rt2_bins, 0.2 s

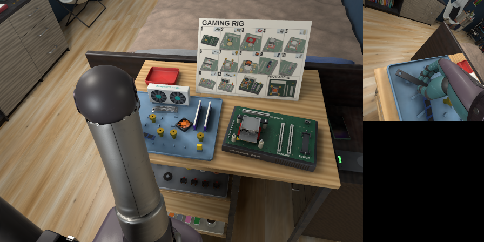R 420 286 35, -3 0 -100, 66 75 -2, 11, tips 15 35 124, 23 59 125, 6 61 125, -10 42 56, -22 41 51. Base. Camera -109 -193 774, 62 28 -73, 33 -94 -8

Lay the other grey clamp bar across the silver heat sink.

0 134 128 133 128 128 119 255 128 128 128 128 128 128 128 128 128 128 128 128 128 128 128 128 128 128
